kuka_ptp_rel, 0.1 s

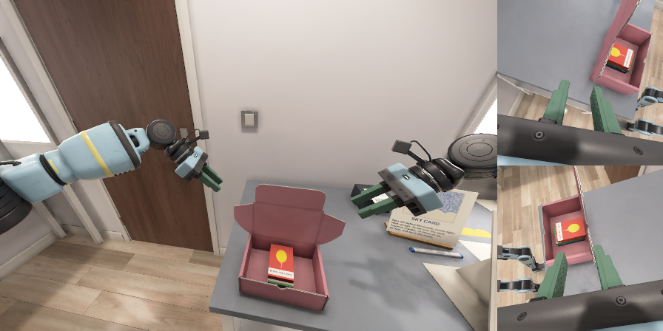R joints 126 51 -91 87 133 -69 -59, 562 -184 253, 1 72 -70, 100 -1 1, 36. L joints 123 48 -88 81 123 -68 -50, 606 201 236, 13 -65 -75, -98 -20 0, 30. Torso joints 397. Base. Camera 206 18 529, 86 18 -47, 20 -98 0

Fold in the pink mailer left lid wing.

R: PTP_REL {A1 -1.09, A2 -1.31, A3 -0.95, A4 -0.35, A5 1.00, A6 2.68, A7 -1.10}
L: PTP_REL {A1 -1.74, A2 -0.18, A3 -0.01, A4 1.18, A5 -0.38, A6 4.06, A7 0.70}
